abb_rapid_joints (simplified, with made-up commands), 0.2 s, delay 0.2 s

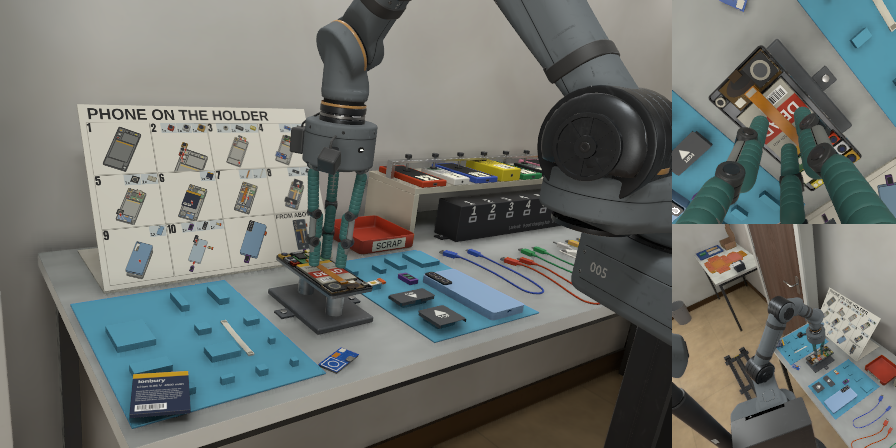R joints -3 68 33 109 -11 44 -2, 371 -318 88, 1 0 -100, 96 26 1, 29. Torso joints 747. Base. Camera 647 439 390, -34 -89 -30, -94 32 10
MoveAbsJ [-2.7,67.5,32.8,108.6,-11.1,44.3,-1.9], v10, fine, tool0;
g_MoveTo 29.4;
Set_torso [747.4];
Set_base [0.0,0.0,0.0];

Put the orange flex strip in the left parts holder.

MoveAbsJ [-2.4,67.7,32.8,108.6,-11.6,44.5,-2.1], v10, fine, tool0;
Set_base [0.2,0.0,0.0];
